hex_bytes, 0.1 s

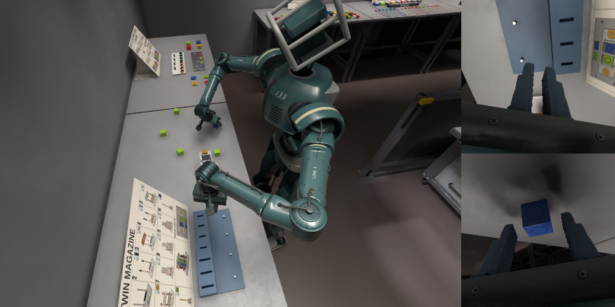R -102 887 1053, 29 82 50, -87 0 50, 54. L -76 747 403, 0 100 -2, -99 1 16, 12. Base. Camera 919, -1 74 67, 100 1 0

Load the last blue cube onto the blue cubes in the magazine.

8037FF80980080080081B800800800800800800E40800800800
